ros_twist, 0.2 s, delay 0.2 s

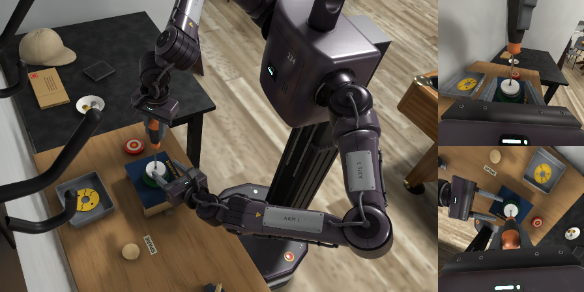R 503 33 271, 0 -1 -100, 71 -71 1, 29. L 488 85 161, 30 -91 -27, -95 -31 0, 60. Base. Camera 681 708 1047, -32 -57 -76, -93 36 12

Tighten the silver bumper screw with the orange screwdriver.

right_twist: {linear: {x: 0.000, y: 0.000, z: 0.049}, angular: {x: -0.01, y: 0.01, z: 0.23}}
right_gripper: {position: 0.000}
left_twist: {linear: {x: 0.007, y: -0.009, z: 0.029}, angular: {x: -0.27, y: -0.11, z: 0.00}}
left_gripper: {position: 0.056}
cmd_vel: {linear: {x: 0.000, y: 0.000}, angular: {z: 0.00}}
